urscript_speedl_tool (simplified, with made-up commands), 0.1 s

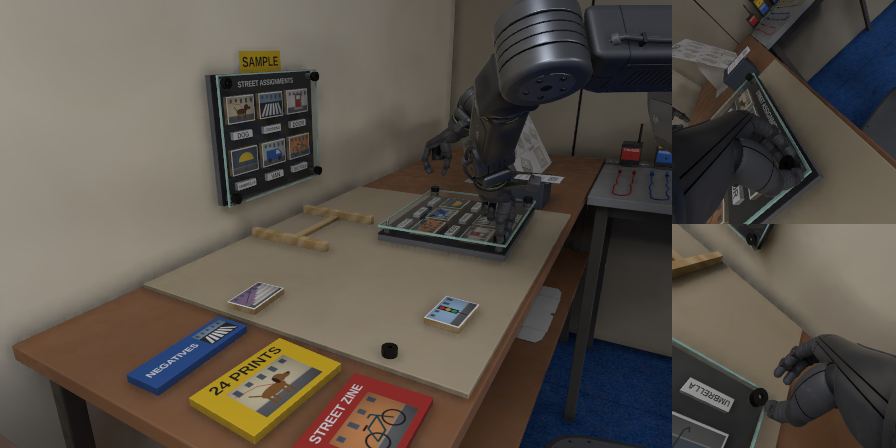R 261 291 1277, 0 100 0, -78 0 63, 26, tips 12 20 104, 20 58 105, 5 59 105, -8 34 55, -18 33 50. L 312 336 892, -2 100 -1, -53 -2 -85, 13, tips 16 -27 104, 20 -52 105, 5 -53 105, -8 -34 48, -18 -34 44. Base. Camera 394, -1 32 95, 100 2 0

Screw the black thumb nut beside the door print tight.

right: speedl(in_tool([0.000, 0.000, 0.000, 0.00, 0.00, 0.00]), a=5)
right: rq_move(173)
right: set_thumb([0.000, 0.000, 0.000])
right: set_index([0.000, 0.000, 0.000])
right: set_middle([0.000, 0.000, 0.000])
right: set_ring([0.000, 0.000, 0.000])
right: set_little([0.000, 0.000, 0.000])
left: speedl(in_tool([-0.003, 0.006, 0.005, -0.04, -0.02, 1.89]), a=5)
left: rq_move(255)
left: set_thumb([-0.013, -0.003, -0.001])
left: set_index([0.000, 0.000, 0.000])
left: set_middle([0.000, 0.000, 0.000])
left: set_ring([0.000, 0.000, 0.000])
left: set_little([0.000, 0.000, 0.000])
set_base([0.000, 0.000, 0.00])
